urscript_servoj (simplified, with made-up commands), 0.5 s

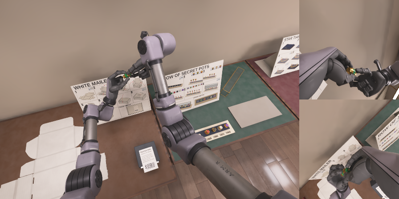R joints 50 -12 77 16 -109 94, 658 -59 382, 4 88 -47, 35 -46 -82, 11, tips 16 34 124, 22 62 125, 5 59 125, -12 43 56, -28 40 51. L joints 38 -6 44 132 -58 -36, 659 -34 366, 1 -90 44, -94 -16 -32, 16, tips 14 -31 124, 22 -63 126, 5 -62 125, -12 -42 58, -28 -39 53. Torso joints 581. Base. Head -17 60. Camera 223 -20 877, 47 -15 -87, -30 -96 0
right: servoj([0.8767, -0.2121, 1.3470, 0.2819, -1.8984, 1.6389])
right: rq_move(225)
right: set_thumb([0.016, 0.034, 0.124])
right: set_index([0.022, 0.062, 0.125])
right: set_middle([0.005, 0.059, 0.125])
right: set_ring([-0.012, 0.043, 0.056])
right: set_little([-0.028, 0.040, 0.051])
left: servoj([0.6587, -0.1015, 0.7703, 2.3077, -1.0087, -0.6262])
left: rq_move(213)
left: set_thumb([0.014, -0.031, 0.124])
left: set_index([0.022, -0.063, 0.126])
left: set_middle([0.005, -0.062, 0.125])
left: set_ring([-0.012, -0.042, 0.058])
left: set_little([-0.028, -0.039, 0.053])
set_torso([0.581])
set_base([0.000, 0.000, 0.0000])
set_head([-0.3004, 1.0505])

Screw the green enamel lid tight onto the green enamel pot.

right: servoj([0.8770, -0.2122, 1.3460, 0.2822, -1.8973, 1.6381])
right: rq_move(255)
right: set_thumb([0.018, 0.050, 0.119])
right: set_index([0.022, 0.053, 0.123])
right: set_middle([0.005, 0.052, 0.122])
left: servoj([0.6590, -0.1020, 0.7708, 2.3066, -1.0086, -0.6256])
left: rq_move(216)
left: set_thumb([0.015, -0.032, 0.124])
left: set_index([0.022, -0.061, 0.125])
left: set_middle([0.005, -0.063, 0.125])
left: set_ring([-0.012, -0.040, 0.062])
left: set_little([-0.027, -0.038, 0.055])
set_base([0.000, 0.000, -0.0001])
